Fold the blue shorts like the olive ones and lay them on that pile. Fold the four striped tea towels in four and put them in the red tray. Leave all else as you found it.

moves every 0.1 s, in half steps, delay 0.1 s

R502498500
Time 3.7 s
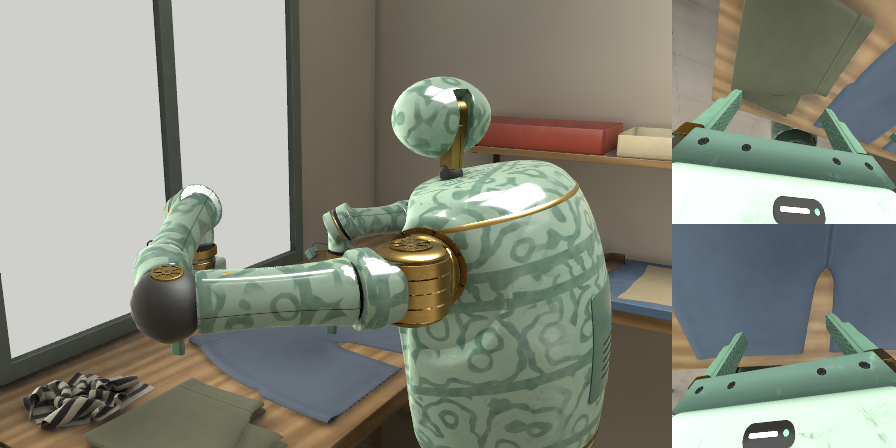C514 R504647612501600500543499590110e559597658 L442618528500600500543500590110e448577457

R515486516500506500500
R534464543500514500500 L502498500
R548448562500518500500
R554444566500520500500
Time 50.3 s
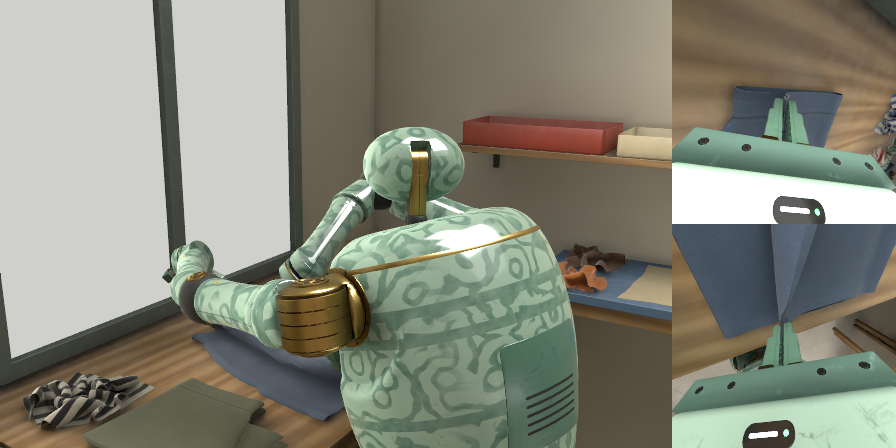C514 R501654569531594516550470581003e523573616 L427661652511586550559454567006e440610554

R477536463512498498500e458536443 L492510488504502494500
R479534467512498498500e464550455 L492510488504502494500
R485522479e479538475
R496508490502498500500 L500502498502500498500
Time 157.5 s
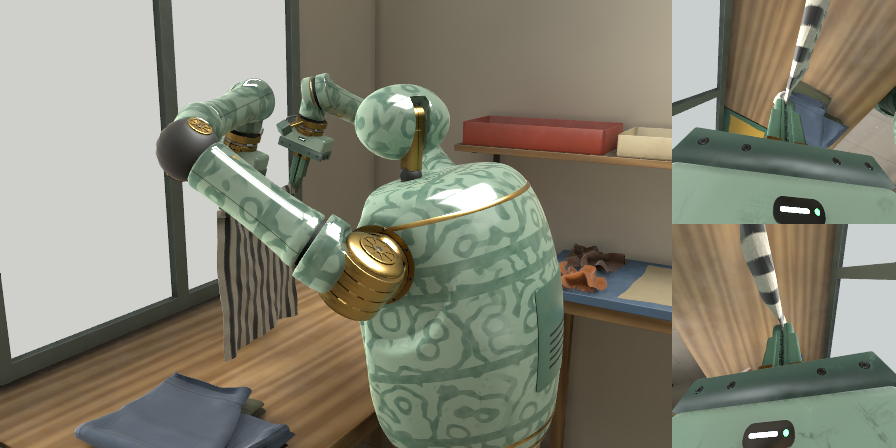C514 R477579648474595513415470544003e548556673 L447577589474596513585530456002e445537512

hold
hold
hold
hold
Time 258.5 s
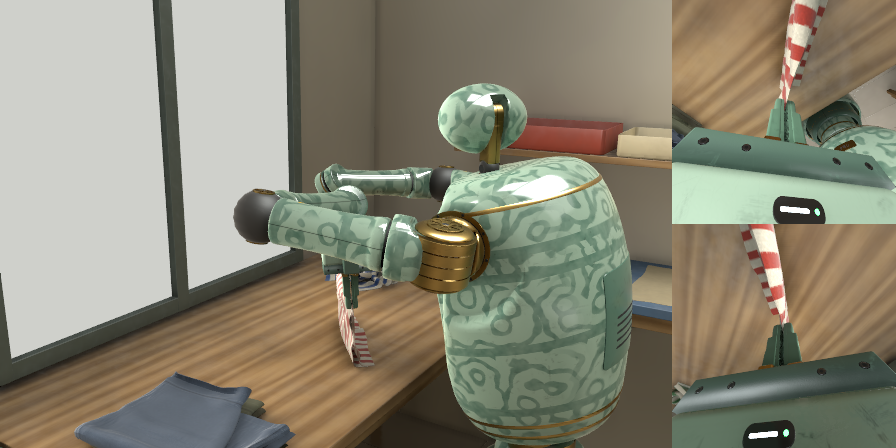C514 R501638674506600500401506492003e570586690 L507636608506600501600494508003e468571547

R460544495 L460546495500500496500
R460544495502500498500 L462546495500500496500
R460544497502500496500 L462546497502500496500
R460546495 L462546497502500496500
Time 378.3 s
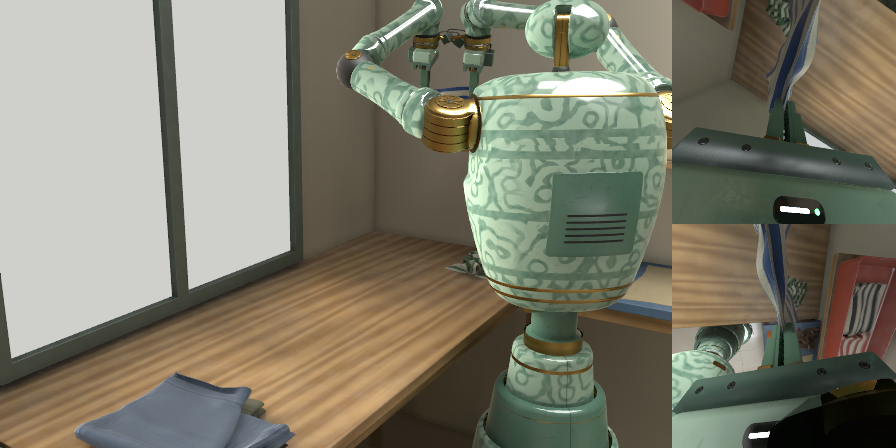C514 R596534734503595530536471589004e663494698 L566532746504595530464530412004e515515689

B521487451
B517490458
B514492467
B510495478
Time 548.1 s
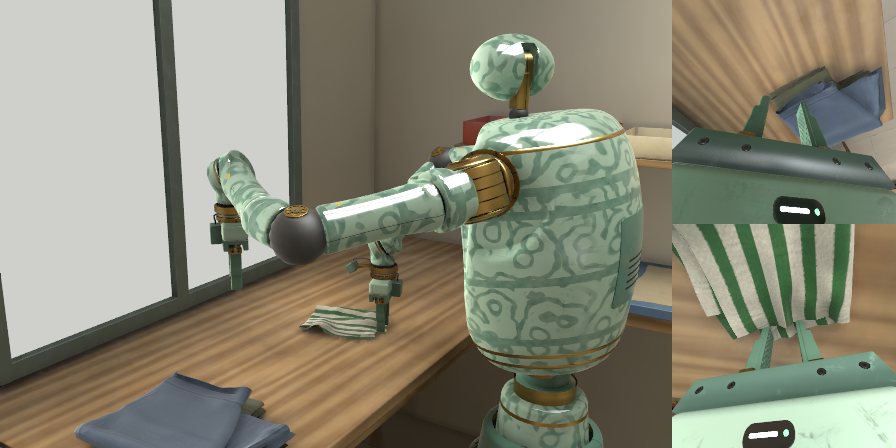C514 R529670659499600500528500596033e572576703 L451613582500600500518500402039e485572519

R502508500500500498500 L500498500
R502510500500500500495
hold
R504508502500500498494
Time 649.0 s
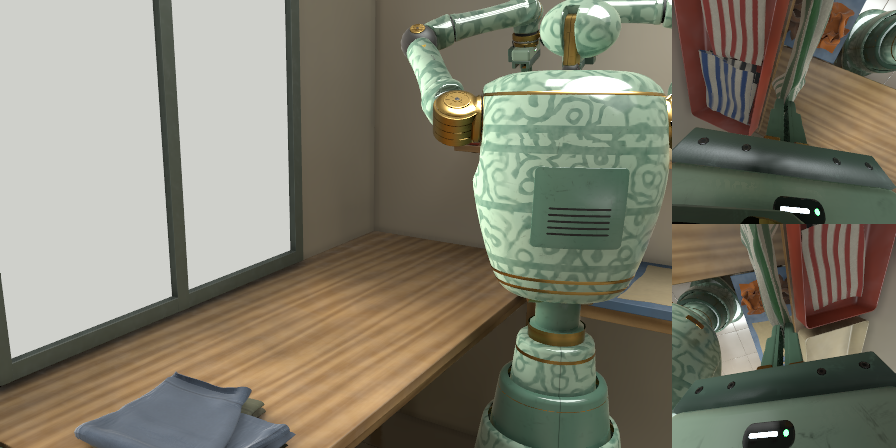C514 R659534724514596523549473583005e718486682 L632532740514596524452528417003e555500719

hold
hold
R498498498500500500500 L500498498500500500500
hold
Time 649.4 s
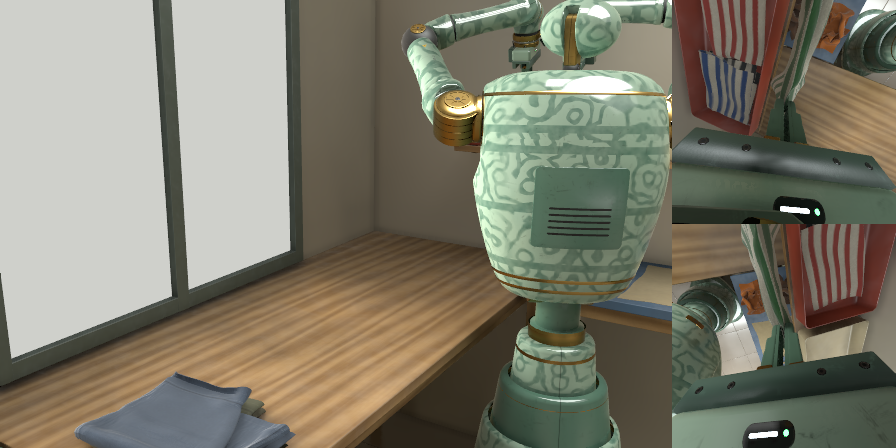C514 R660534724513596523549473583005e718486682 L632532740514596524451528417003e555500719

L500500500
hold
hold
hold
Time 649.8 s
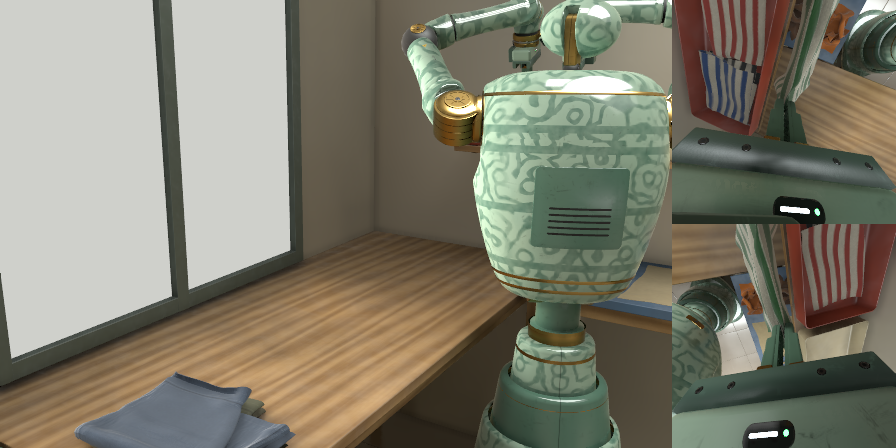C514 R660534724513596523549473583005e718486682 L632532740514596524452528417003e555500719

hold
hold
hold
hold
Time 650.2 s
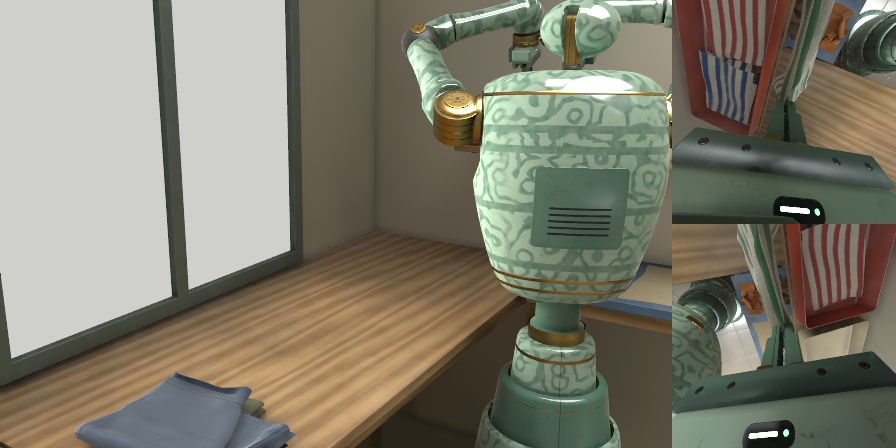C514 R660534724513596523549473583005e718486682 L632532740514596524452528417003e555500719

hold
hold
hold
hold
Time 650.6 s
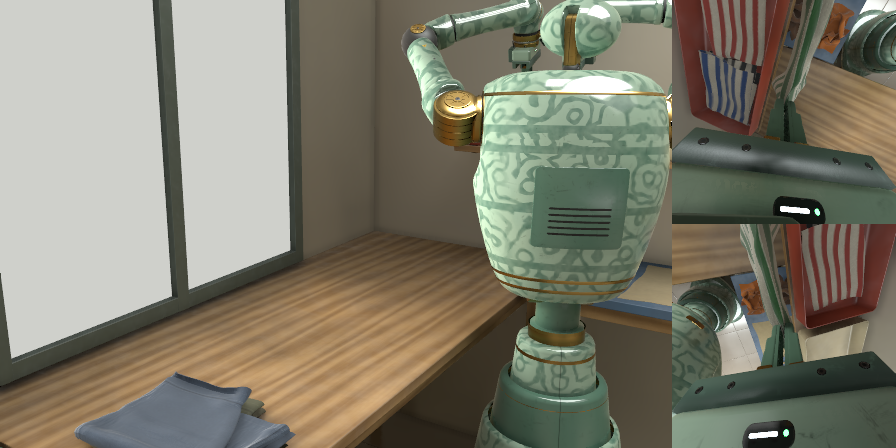C514 R660534724513596523549473583005e718486682 L632532740514596524452528417003e555500719

hold
hold
hold
hold
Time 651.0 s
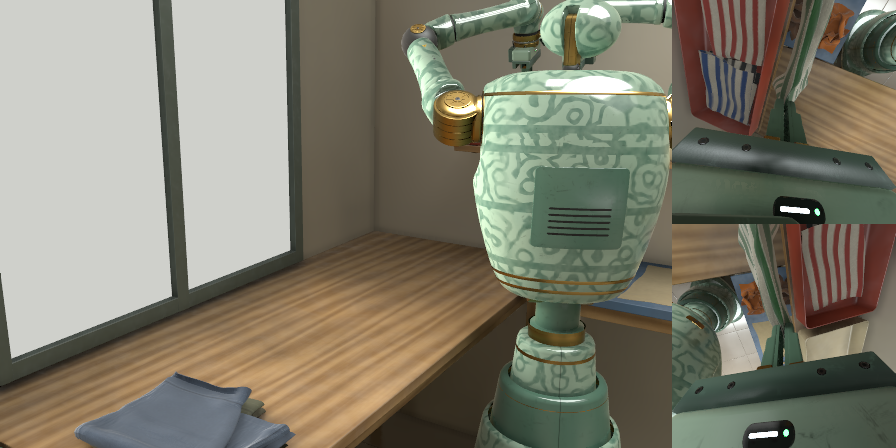C514 R659534724513596523549473583005e718486682 L632532740514596524452528417003e555500719

hold
hold
hold
hold
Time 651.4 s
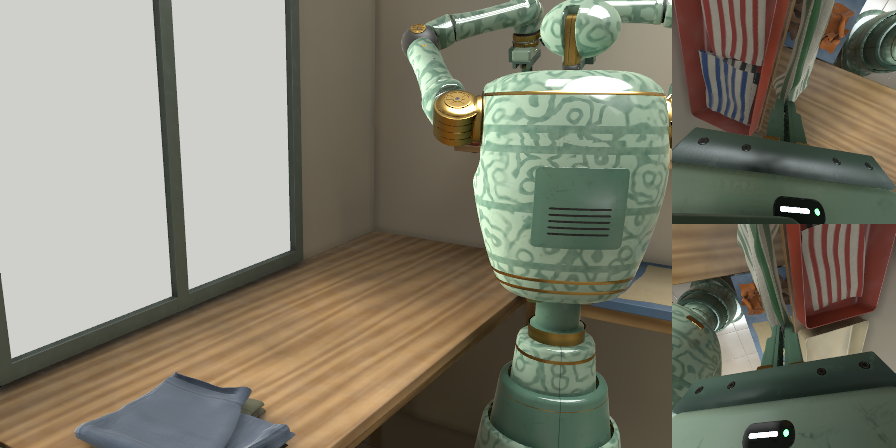C514 R659534724513596523549473583005e718486682 L632532740514596524452528417003e555500719

hold
hold
hold
hold
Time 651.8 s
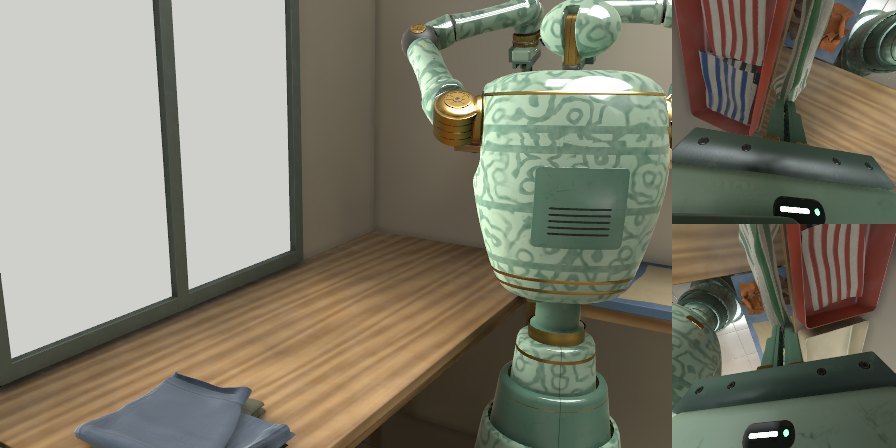C514 R659534724513596523549473583005e718486682 L632532740514596524452528417003e555500719

hold
R516506511498504502500 L515506516498504502500
R529512523496506502500 L531512533494508504500
R539516531494508504500 L540518543494508506500
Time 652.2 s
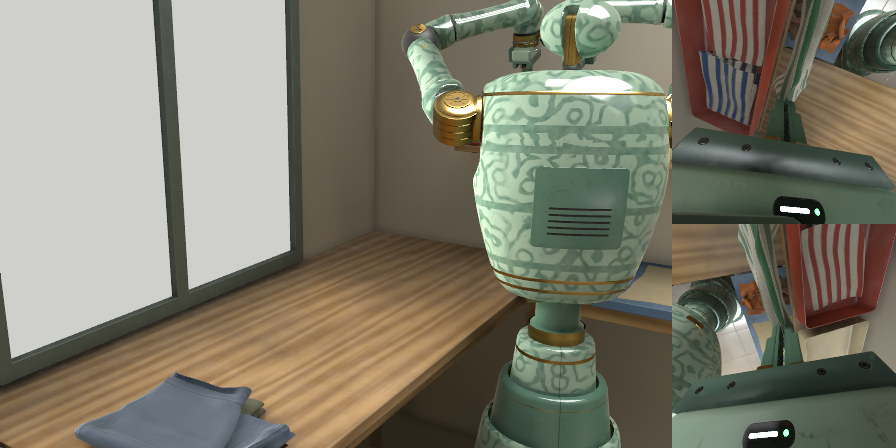C514 R660534724513596523550474582005e719487682 L633533741514596523451527417003e556500719

R537516533494508504500 L538518543496508506500
R533518537 L534520543
R529522541 L528524545
R530528545 L528528547
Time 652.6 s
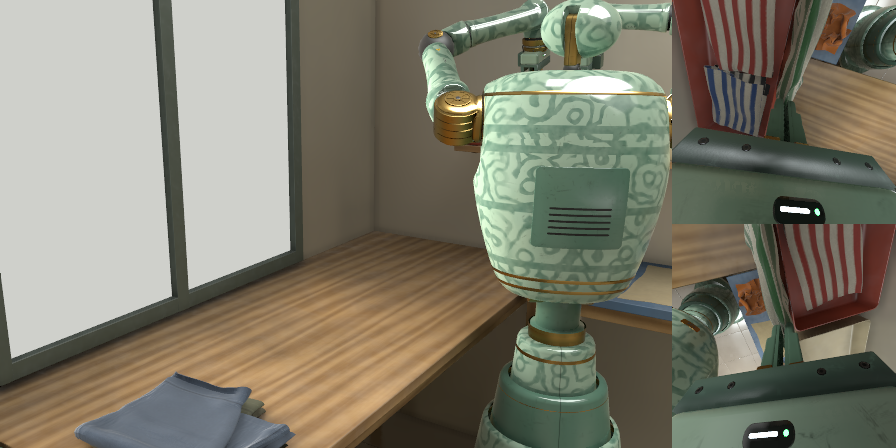C514 R668538731511598519554478581005e723492685 L641537750512598518445521419003e567504723

R532528547 L528528549
R534528547 L530528549
R532528545 L528530547
R527538541 L523538541
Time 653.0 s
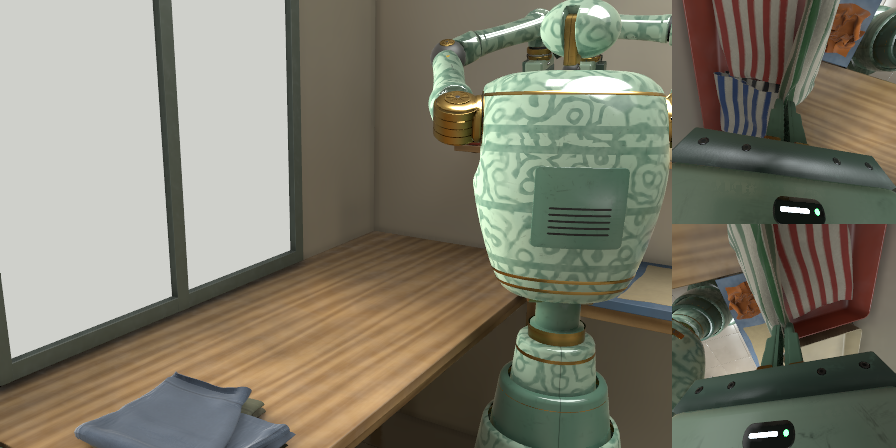C514 R674544741511598518554478581005e726498688 L647543760512598518445521419003e576510725

R523548537502500498500 L519548537
R521552533 L519552535504500498500
R521552531504500498500 L519552533
R519544527506500498500 L515544527506500498500
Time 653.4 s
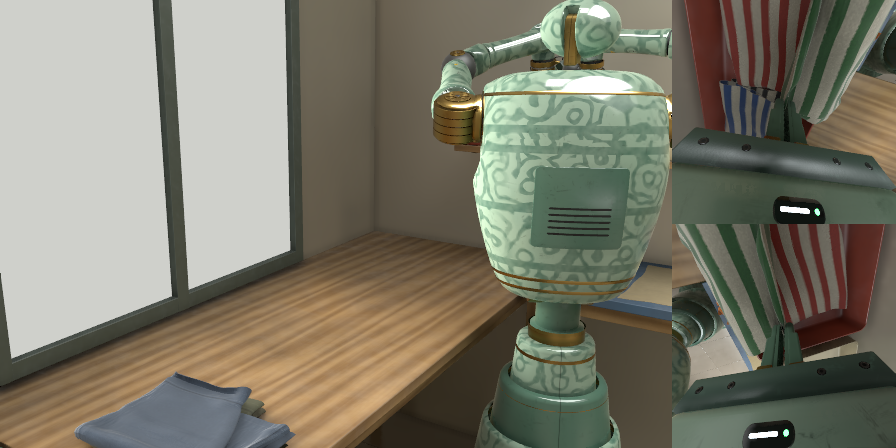C514 R679554749512597519554478581005e728506692 L652552768512598518446522419003e582518727

R515534521506500496500 L513534522506500498500
R513528518 L511528520506500498500
R511526516504500496500 L509526518506500498500
R508516512504500498500 L506518512
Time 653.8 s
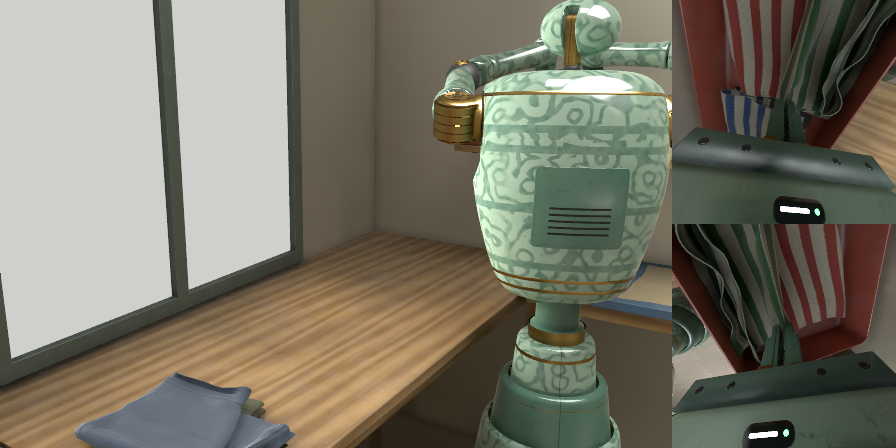C514 R682562754514597522554474580005e729512695 L656560773514597521446526420003e585523728

hold
L498498500502500500500
hold
hold
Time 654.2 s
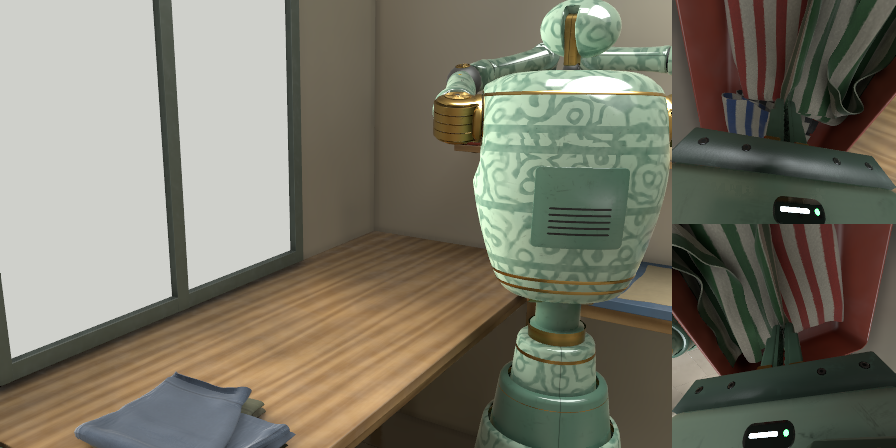C514 R683564756514596523554472580005e729513695 L657563774515596523446527420003e586525728

R510500514504500498500 L508500514504500498500
R519500527506500496500 L517500527508500496500
R523500533508502494500 L521500535508500496500
R521498533510502494500 L521500535510500496500
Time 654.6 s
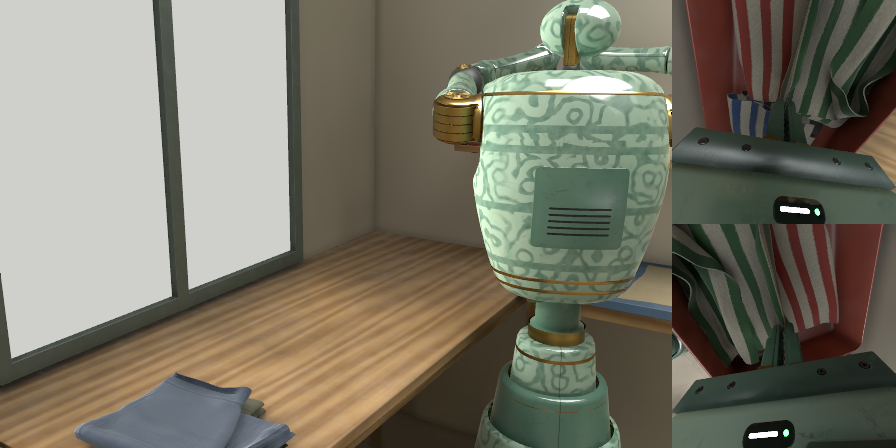C514 R685564759516595525553470579005e729514696 L658563777516595525447530421003e588526728

R521498531508500496500 L519500533510500496500
R519500529506500496500 L517500531508500496500
R519502529506500496500 L517500531508500496500
R519502527508500496500 L517502529508500496500
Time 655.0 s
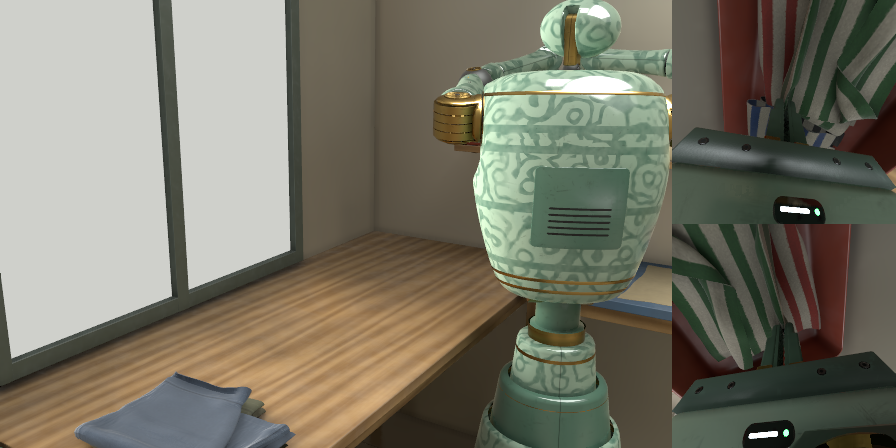C514 R689564766519594530552465577005e729516697 L663563784519593530448535423003e594527726

R513500518 L511502518
hold
hold
hold
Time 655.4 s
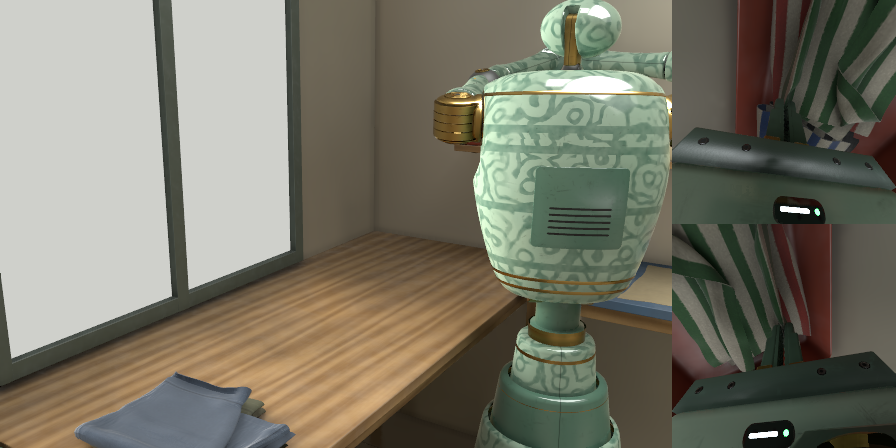C514 R692565770520592533552461576005e729518697 L665563788521592533448539424003e599528725

hold
hold
R498482490498500500500 L494482492498500502500
R491466482494500502500 L489464484496500504500
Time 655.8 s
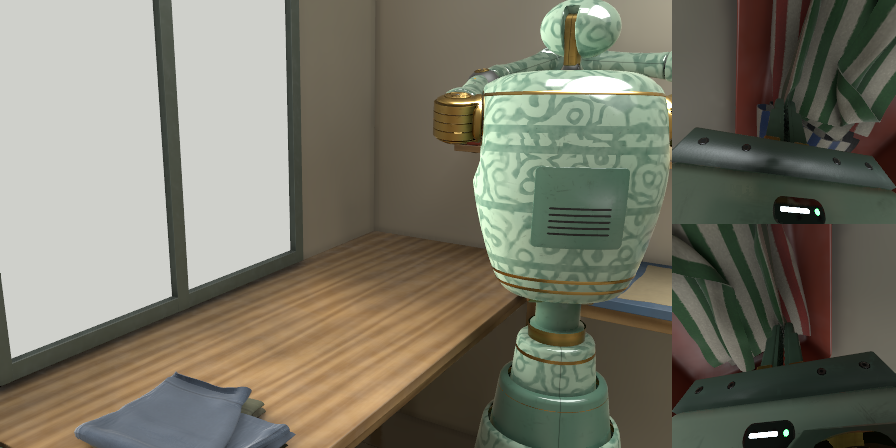C514 R692565770520592533552461576005e729518697 L665563788521592533448539424003e598528725

R487456478494500502500 L487454480494500504500
R487456478494502502500 L485454481494500504500
R487456476494502502500 L485454479496500504500
R487454476494500502500 L485452479496500504500
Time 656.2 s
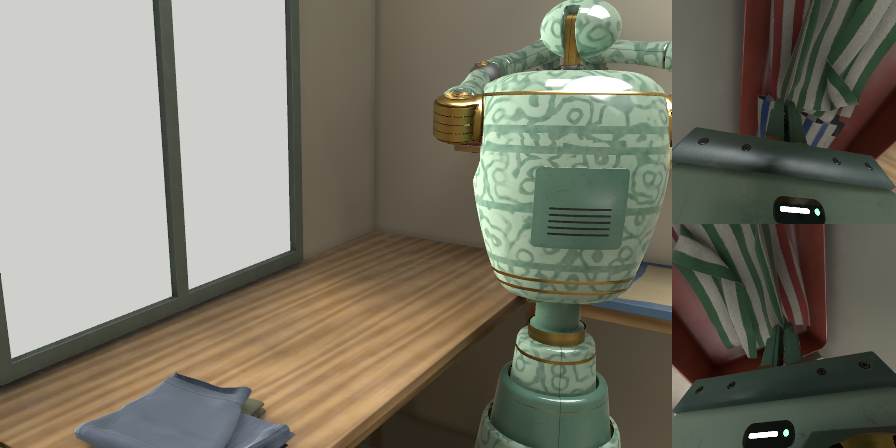C514 R689556766519594529553465578005e727513696 L663554784519594529447534422003e599524724

R485450475496500502500 L483450477496500502500
R485450475496500502500 L483450477496500502500
R487452474496500502500 L483450477496500504500
R487452476494500502500 L485450477496500504500
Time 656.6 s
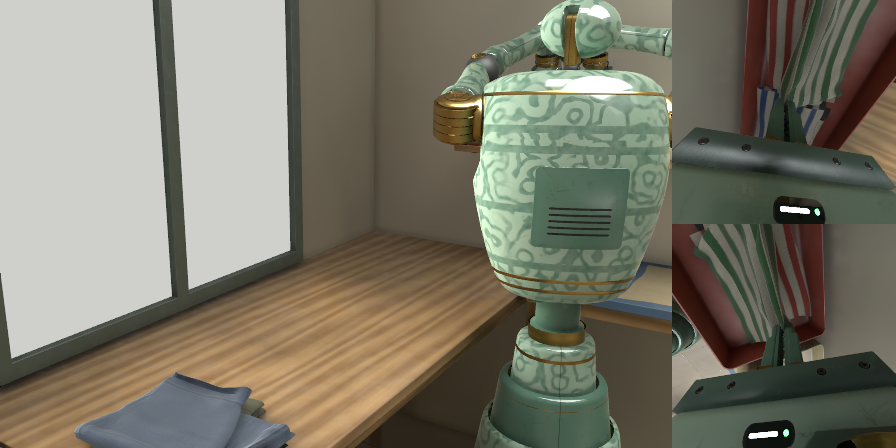C514 R686546761517595527553469579005e726506694 L659545779517595526447531421003e596518723

R487452476494500502500 L485450477496500504500
R485452475496500502500 L483450477496500504500
R485452471 L481450473498500502500e484464491
R483452469 L481452471
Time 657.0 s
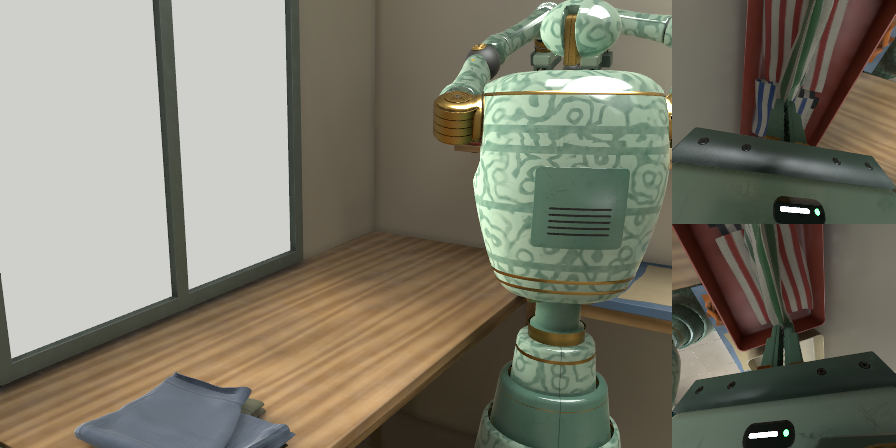C514 R683536756515596524553472580005e723500691 L657535774515596523446528420003e596513721

R481454467500502498500 L479452469502500500500
R481454467 L477452469
R483454469502500498500 L477452469
R481458467 L479456469500500500500
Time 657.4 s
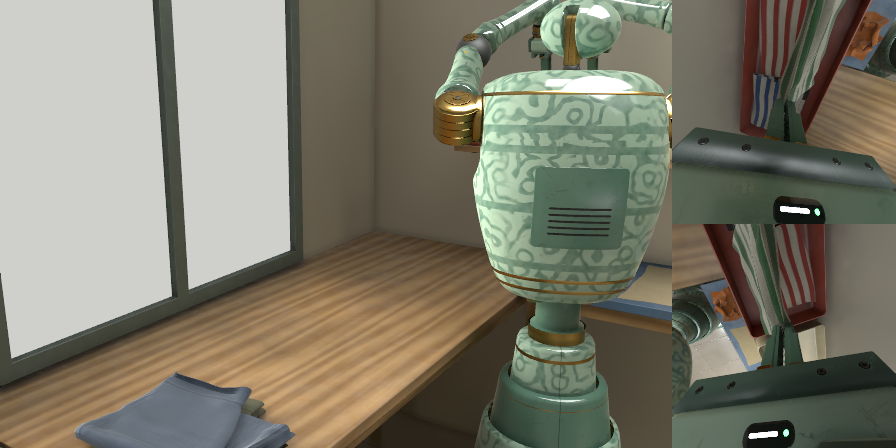C514 R679526750515596524554471579005e721493687 L653525768516596524446529421003e590506720

R476474457498500500500 L475472459
R472490449 L466490451498500502500
R466498445496500502500 L462498445496500502500
R466500443494500502500 L464498445494500504500
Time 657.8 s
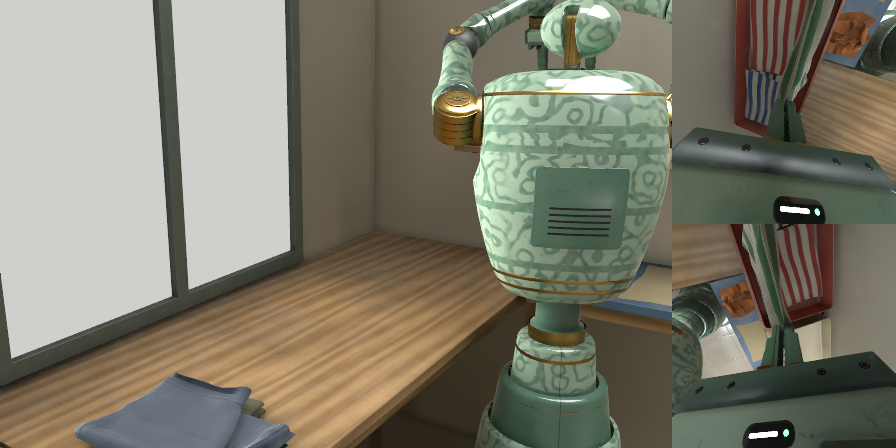C514 R674522741515596525553471579005e719488683 L647521759515596524446529421003e581502720

R468500443494502502500 L464498445494500504500
R472498449496502502500e500496494 L466498447
R483498469e504506504 L477498467498500502500
L490498488498500502500
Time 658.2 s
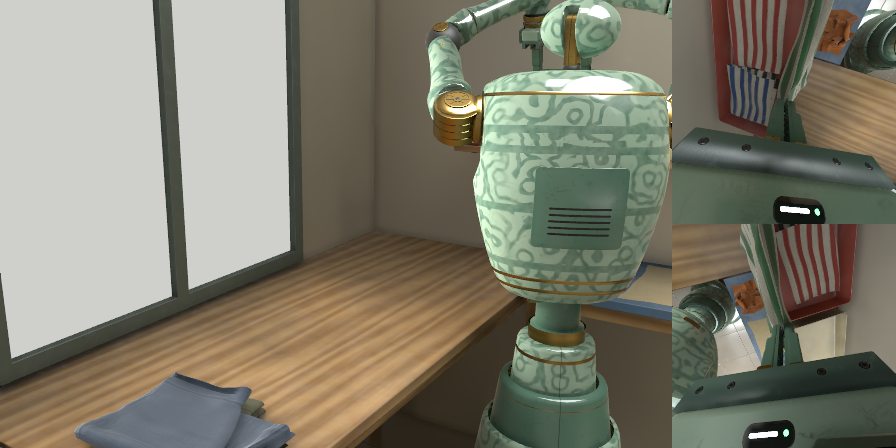C514 R667522730513597522554474580005e719485680 L640520748514597522446526420003e570499720

R502500498
L500500500
hold
hold
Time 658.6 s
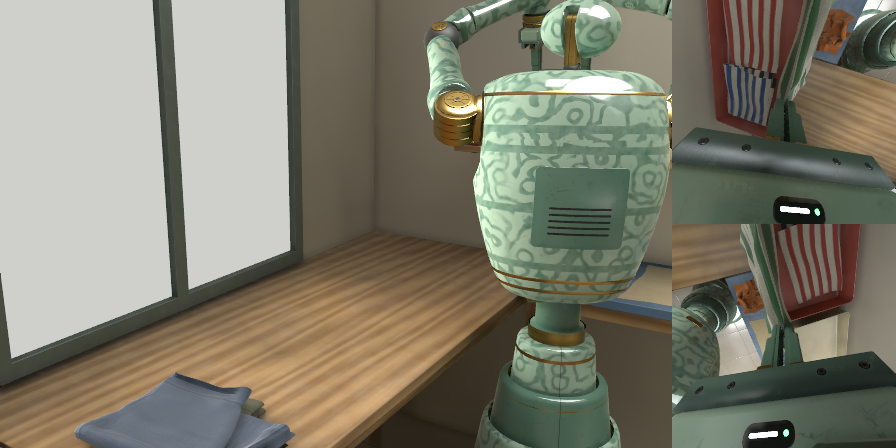C514 R667522730513597522554475580005e719485680 L640520748514597521446525420003e569498719

hold
hold
hold
hold
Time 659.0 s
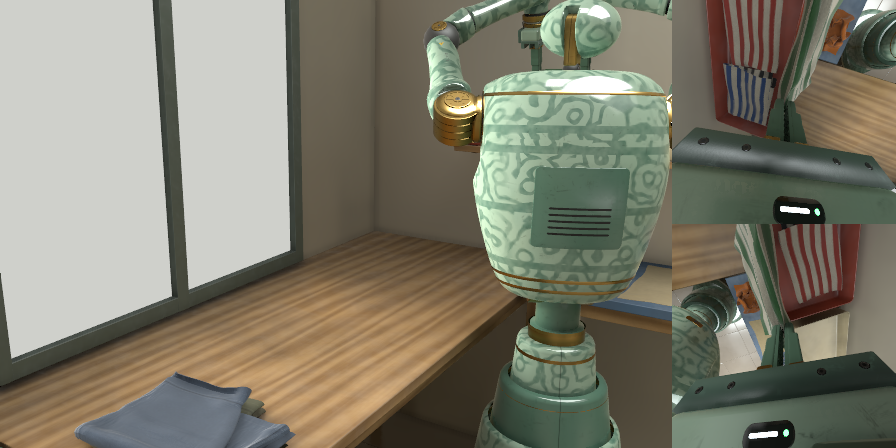C514 R667522730513597522554475580005e719485680 L640520748514597521446525420003e569498719

hold
hold
hold
hold
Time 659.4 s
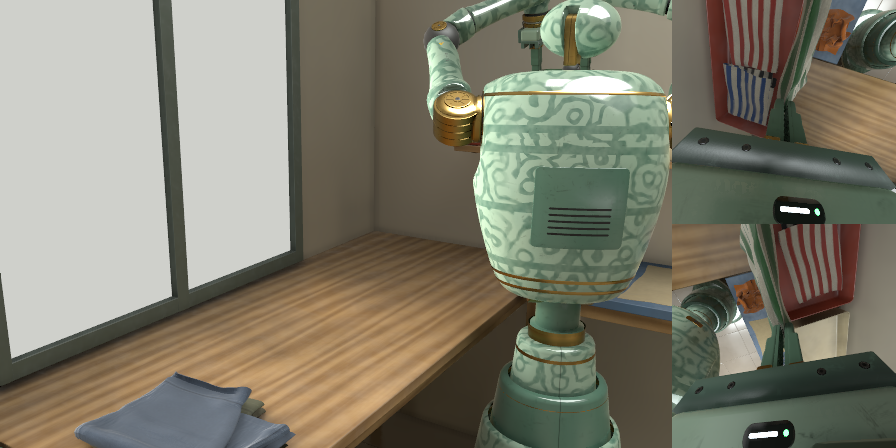C514 R667522730513597522554475580005e719485680 L640520748514597521446525420003e569498719

hold
hold
R502520500496500500500 L502518504500500502500
R504538504 L504536508498500502500
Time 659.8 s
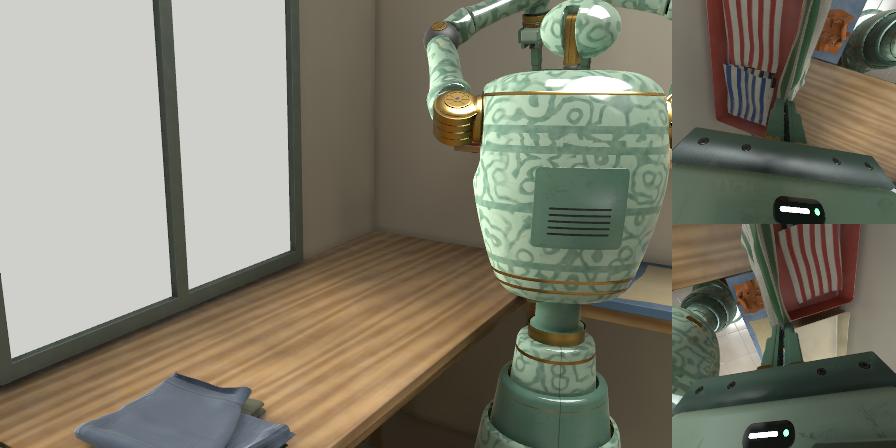C514 R667522730513597522554475580005e719485680 L640520748514597521446525420003e569498719

R506546508496500502500 L504544512496500504500
R508544510496500502500 L506542512
R513534516 L511534518
R517526523 L515526523
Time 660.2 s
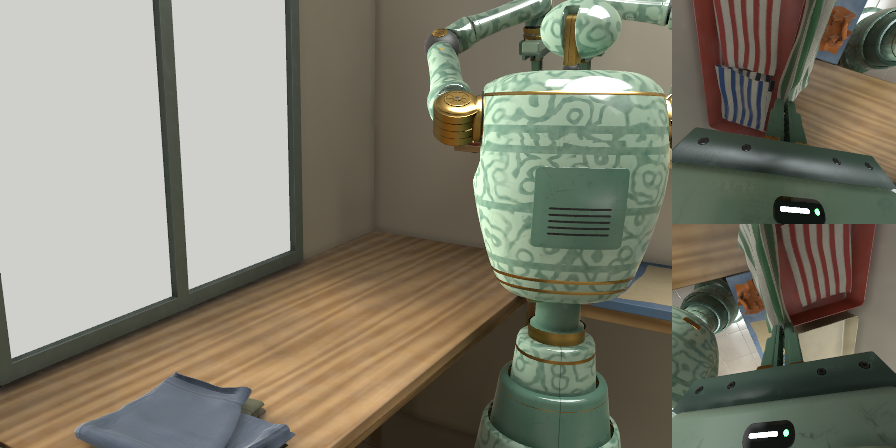C514 R668531732512597519555478581005e722490684 L642529750512598519446522419003e570503722

R519522529 L517520529
R521522529 L517520531502500500500
R521520529502500498500 L517520531
R519520529 L517520529
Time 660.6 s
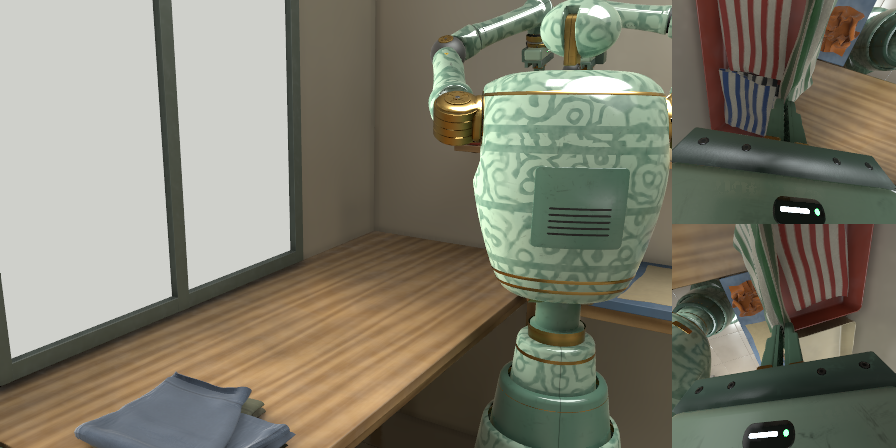C514 R672536738512597519555478581005e724494687 L645534757512598519446522419003e574507724

R519520529 L517518529504500500500
R521520527502500498500 L517520529
R519522525 L517520527504502498500
R517522523504500498500 L515522525504500498500
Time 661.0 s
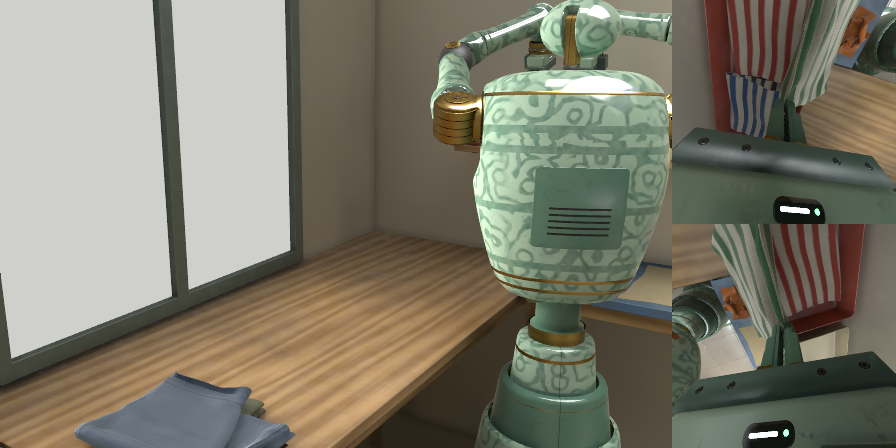C514 R676540744513597520554476581005e725499689 L649538763513597520446523419003e579511725

R515522523 L513522526504500498500
R515522523504500498500 L513522524504500498500
R517522523504500498500 L515520523506500498500
R517522521504500498500 L515520523
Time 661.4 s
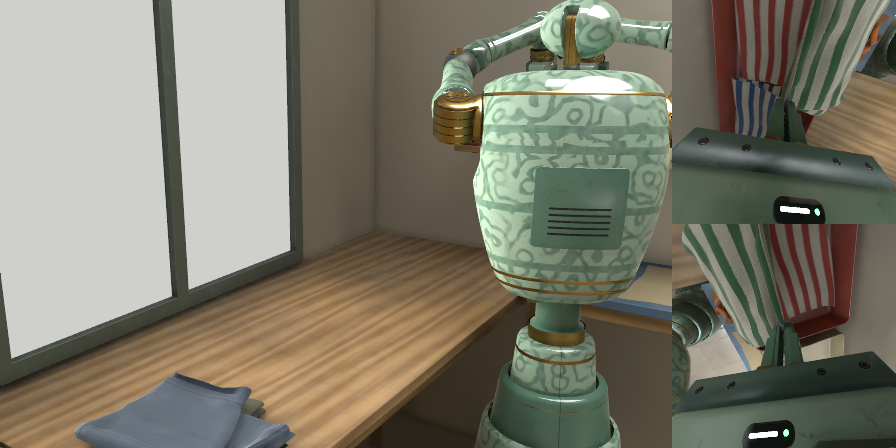C514 R679545749514596522554474580005e726503691 L652543768515597522446526420003e583515726

R515522519 L513520522504500500500
R513522520502500498500 L511520522504500500500
R513520520502500498500 L511520520504500498500
R513518518504500498500 L511520520504500498500
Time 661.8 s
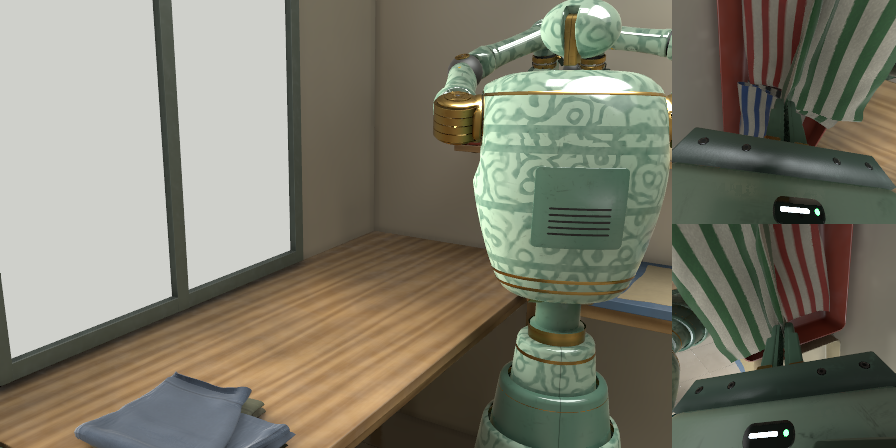C514 R682549754515596524554472580005e727507693 L655548772515596524446528420003e586519727

R508512512 L506512512
hold
hold
hold
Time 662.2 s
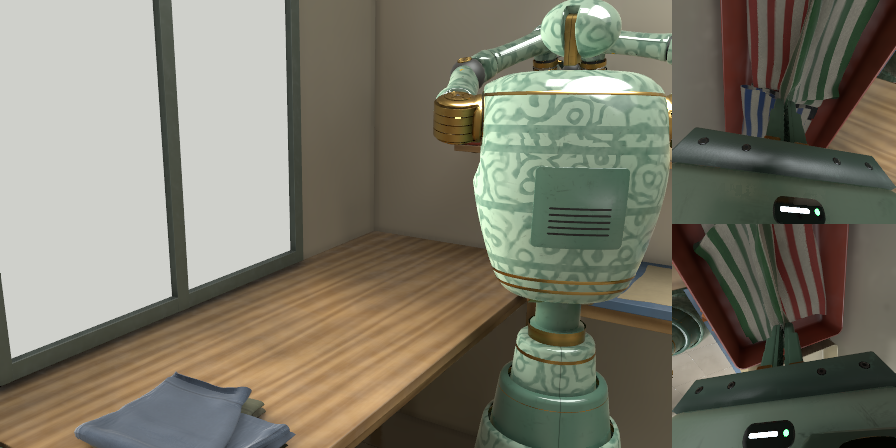C514 R683551756515596525553470579005e728509694 L657550774516596525447530421003e588521727

hold
hold
R506508506500500498500 L504508508502500500500
R509516516502500498500 L507516518
R511522522 L509520522504500500500
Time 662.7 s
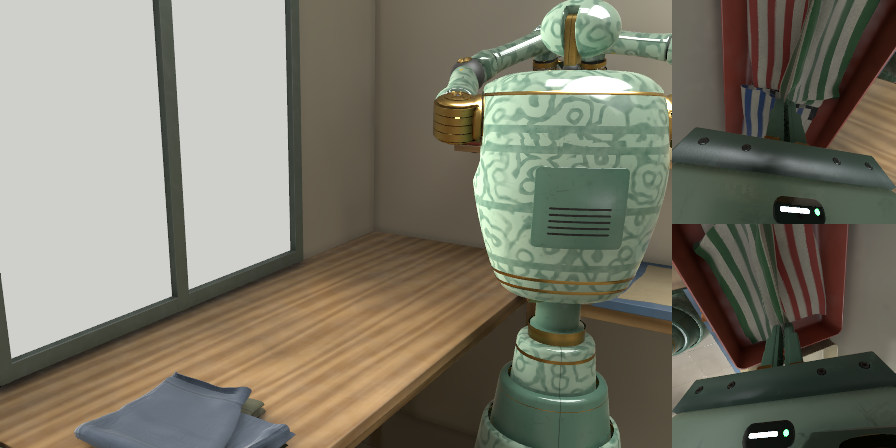C514 R684552757516595526553470579005e728509694 L657550775516595525447530421003e588521727

R511522522504502498500 L511520522504500498500
R511520520 L511518522504500498500
R511520520504500496500 L509518522506500498500
R513522522506500496500 L511520522506500498500
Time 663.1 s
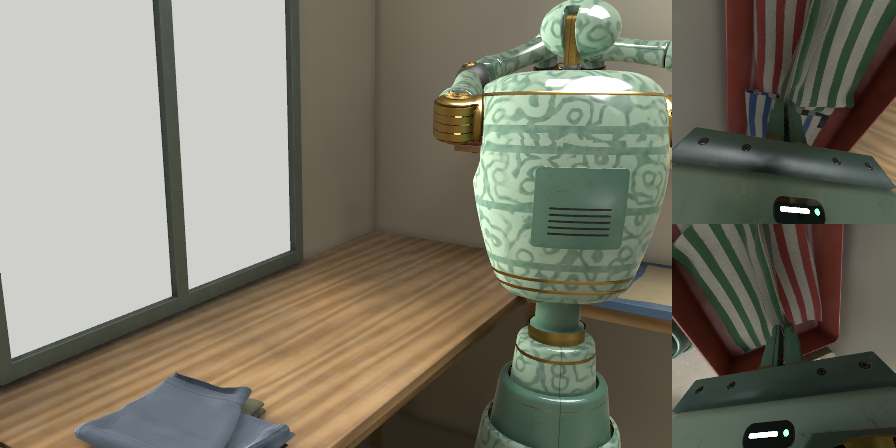C514 R686556761517595527553468578005e728513696 L659555780517595527447532421003e592524726

R515522523506500496500 L513522524506500498500
R515522525506500496500 L513522526508500498500
R513522526506500496500 L513520528508500496500
R513520526508500496500 L513518528508500496500
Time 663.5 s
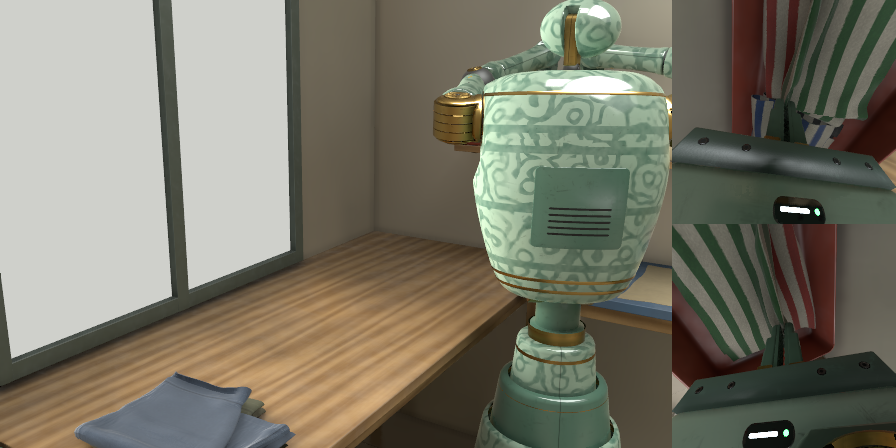C514 R689561766519593530552464577005e728517698 L662559785519593530448536422003e595527726

R513516526508500496500 L513514526508500496500
R511510516 L509508516
L502502506
hold
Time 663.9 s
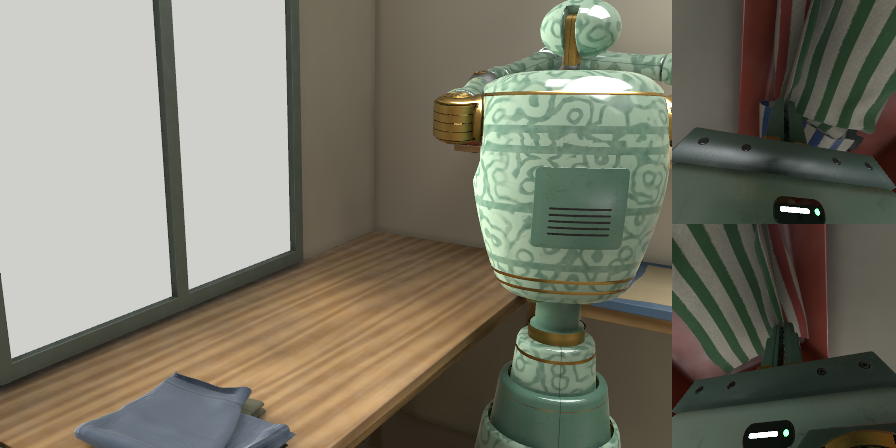C514 R691564771522591534551459576005e728520699 L664563789522592534449540424003e599529725

hold
hold
R500498500500500500512 L500498500502500500513
R500498500500500500528 L498498500502500500530
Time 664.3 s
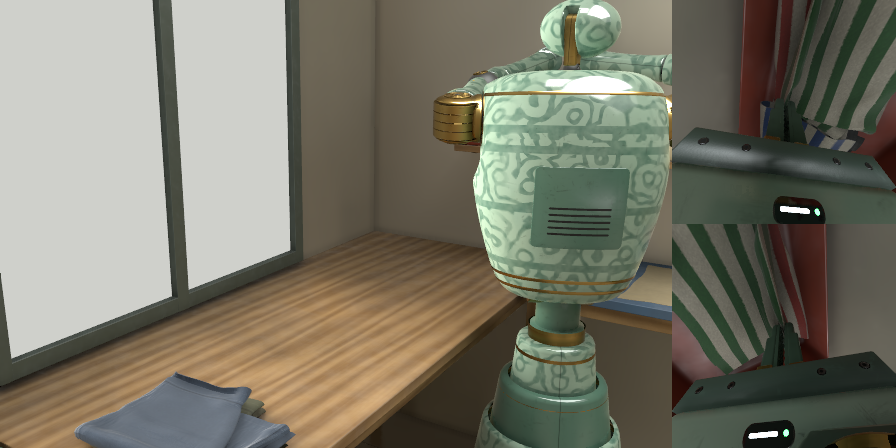C514 R691564771522591535551459576005e728520699 L664563790522591534449540424003e599529725

R500498498502500498500 L498498500
R498496498 L500496498
R500482500 L502482500502500498500
R502468502502500500500 L504466502504500498500
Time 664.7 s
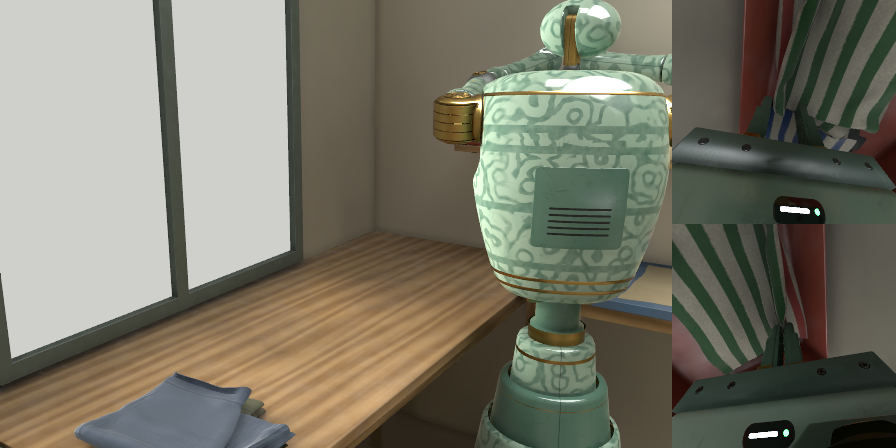C514 R691564771522591535551458575013e728520699 L664563790522591535449541424033e598529725

R502460502504500498500 L502458502
R502462502 L502462502502502498500
R500476500 L502476500
hold
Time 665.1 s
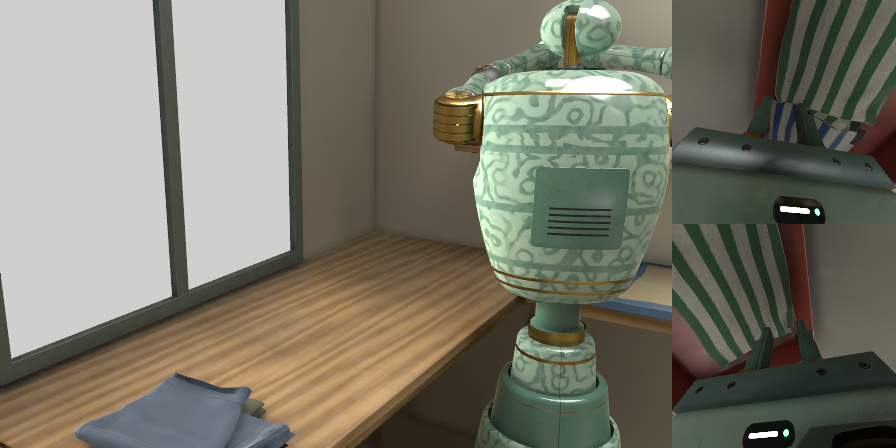C514 R692557772523590537551457574033e727517698 L665555790523590536449543425033e600526724

R500498500
hold
R498494496500500500506 L498496498500498502505
R494480488498500502500 L492480488498498502500
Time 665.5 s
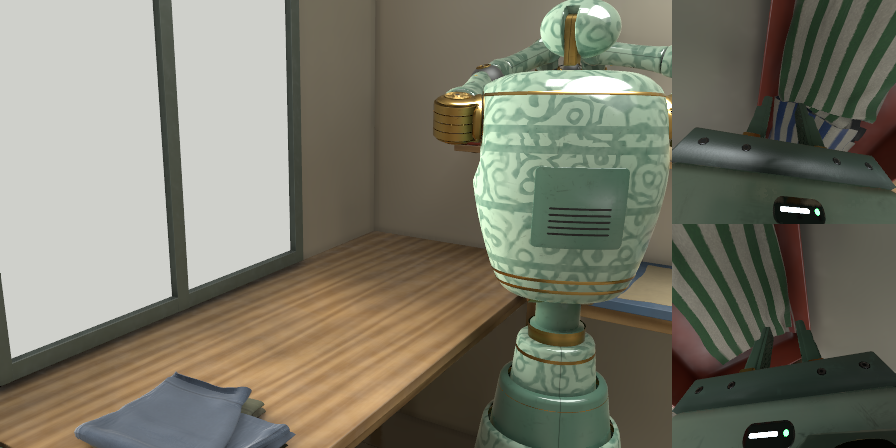C514 R692556772523590537551457575033e726516698 L665554790524590536449543426033e600525723

R487462478494500504505 L487462478494500504511
R483452471492500504500 L483452473492500504500
R481452469492500504504 L483452469492500504503
R481458467490500506500 L479456467490500506500
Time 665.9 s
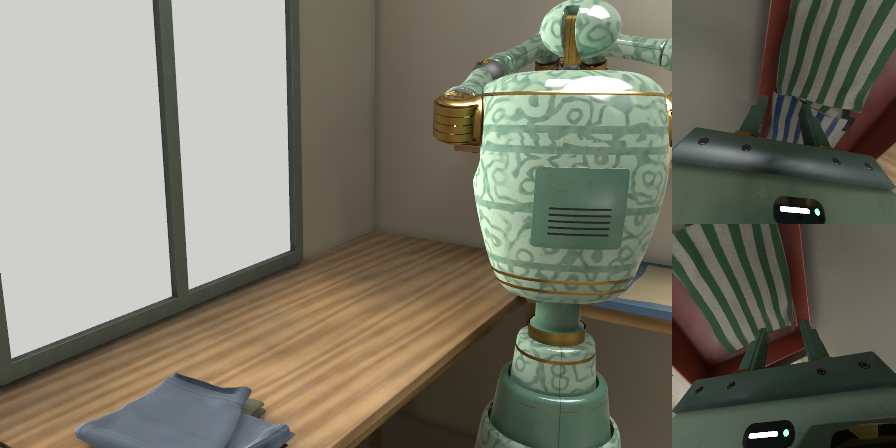C514 R690549769521592534551460576044e725512697 L663548787521592533449540424044e600521723

R477460465488500506504 L477458465490500506504
R477460463490500506500 L477458463490500506500
R477460461490500506503 L477460461490500506504
R477460461490500506500 L477460461488500506500
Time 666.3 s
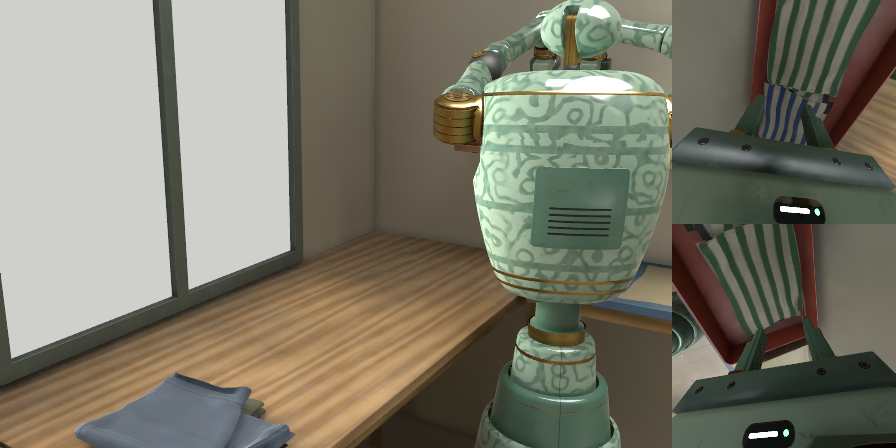C514 R685541761517595527553468579052e723505695 L658539780517595527447532422051e598516722

R479462465490500504500 L479462465488500506500
R487476478492500502500 L485476479
hold
L500500498
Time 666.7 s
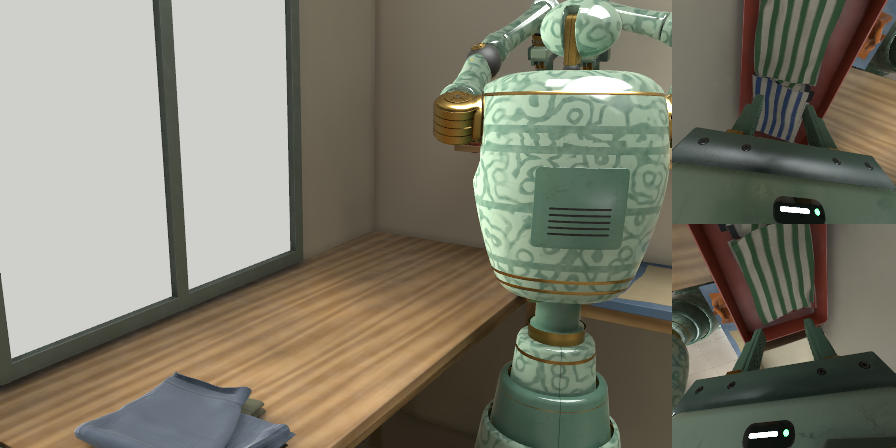C514 R681534755514597521554475580055e721499692 L654532773514597521446525420055e597512721

R500500500
hold
hold
hold
